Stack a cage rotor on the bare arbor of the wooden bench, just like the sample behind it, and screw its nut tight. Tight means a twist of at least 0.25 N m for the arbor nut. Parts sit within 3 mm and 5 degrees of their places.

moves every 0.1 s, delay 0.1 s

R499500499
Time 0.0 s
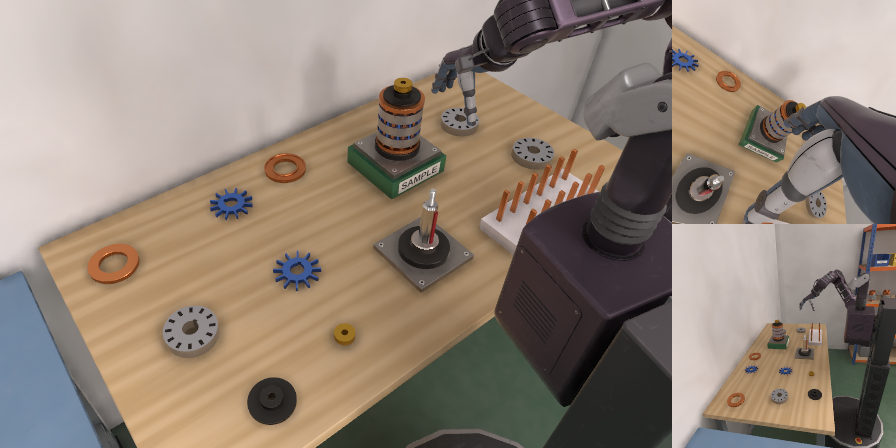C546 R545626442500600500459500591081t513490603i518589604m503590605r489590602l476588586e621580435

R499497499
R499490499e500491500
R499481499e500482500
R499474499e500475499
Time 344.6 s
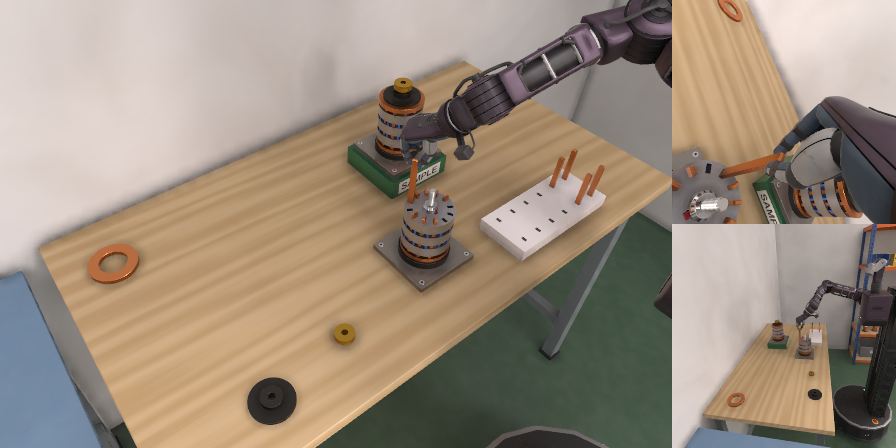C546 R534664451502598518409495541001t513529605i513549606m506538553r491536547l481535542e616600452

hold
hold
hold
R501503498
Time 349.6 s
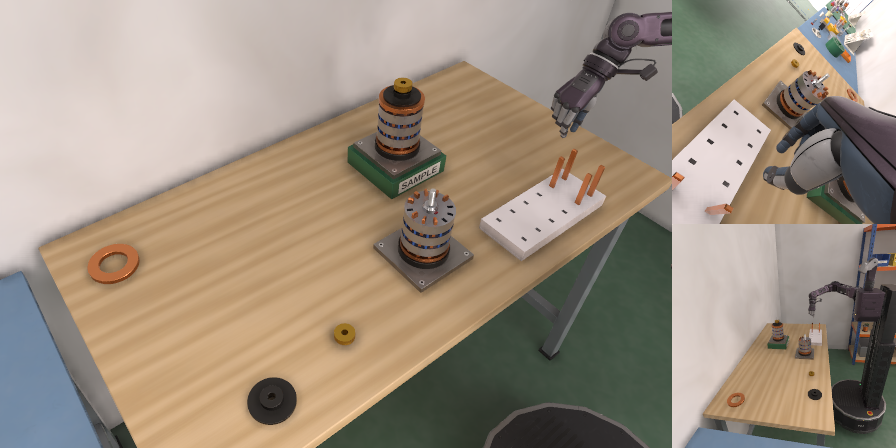C546 R618670486500600500420499440009t513524605i513555605m505537562r492534556l482532550e695614481

B506479501
hold
hold
hold
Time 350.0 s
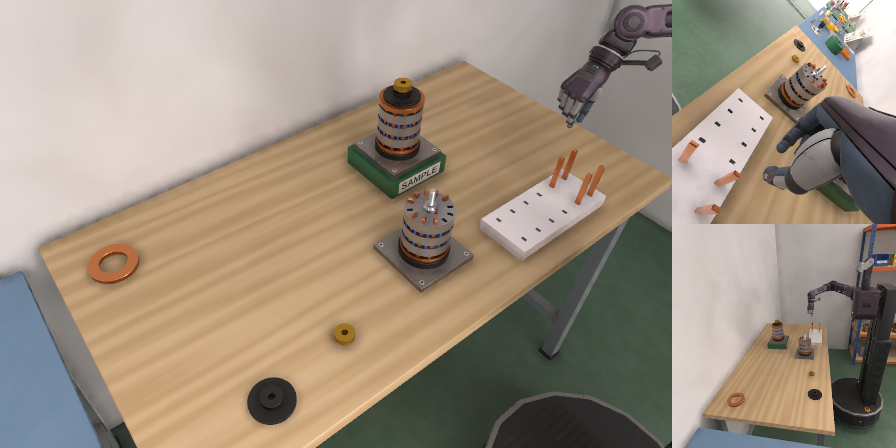C546 R621670492500600500420500440009t513524605i513555605m505537562r492534556l482532550e700614490

hold
hold
hold
hold
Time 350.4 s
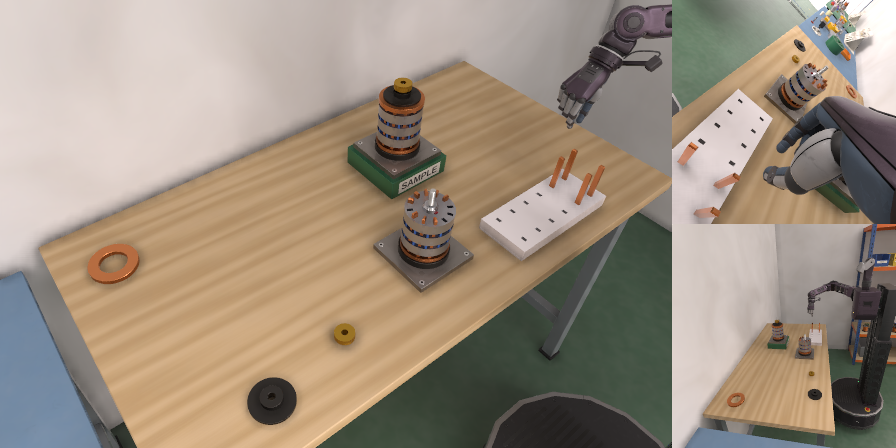C546 R621670491500600500420500440009t513524605i513555605m505537562r492534556l482532550e700614489

hold
R499499498
hold
hold
R500512499
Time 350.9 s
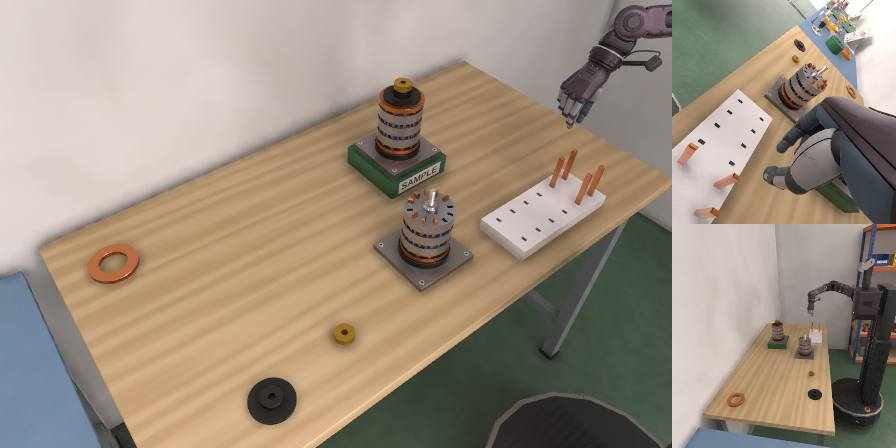C546 R621670491500600500420500440009t513524605i513555605m505537562r492534556l482532550e700614489

R500525499
R500540499
R500546499
R500543499e492516503
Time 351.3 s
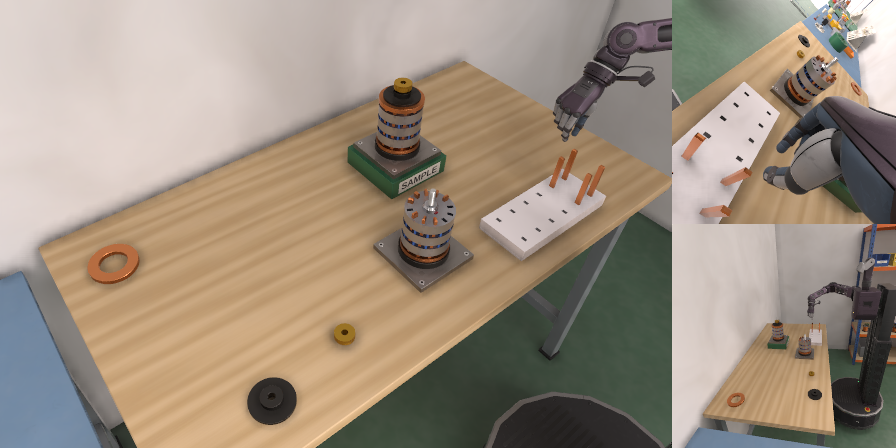C546 R621681491500600500420500440009t513524605i513555605m505537562r492534556l482532550e699618490

R500534499
R500524499
R500516498
R500508499
